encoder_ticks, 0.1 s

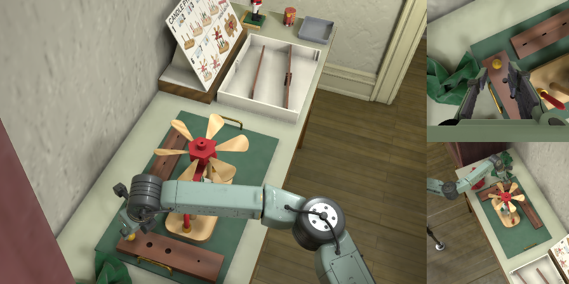R joints 72 103 -93 74 -89 77 43, 788 -401 887, 25 -21 -95, -65 -76 0, 41. Torso joints 604. Base. Camera 560 192 1910, 4 -66 -75, -100 -8 3
2869,3222,994,2886,1030,2927,2536,41,604,0,0,2048

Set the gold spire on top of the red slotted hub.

2861,3208,984,2875,1020,2915,2534,41,604,0,0,2048
